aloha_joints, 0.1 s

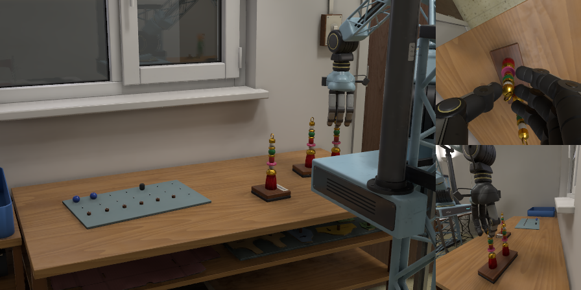R joints 45 44 37 91 -29 55 -152, 743 -256 195, 0 1 -100, -89 46 0, 17, tips 0 -21 175, 30 19 177, 0 19 178, -30 16 177. Torso joints 485. Base. Camera -875 940 629, 88 -39 -26, -41 -91 0
[0.786, 0.764, 0.638, 1.582, -0.515, 0.968, -2.650, 0.11, 0.000, -0.021, 0.175, 0.030, 0.019, 0.177, 0.000, 0.019, 0.178, -0.030, 0.016, 0.177, 0.485, 0.000, 0.000, 0.000]

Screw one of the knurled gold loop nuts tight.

[0.726, 0.737, 0.542, 1.584, -0.434, 0.944, -2.304, 0.01, 0.000, -0.013, 0.173, 0.030, 0.017, 0.177, 0.000, 0.016, 0.177, -0.030, 0.013, 0.176, 0.485, 0.000, 0.000, 0.000]
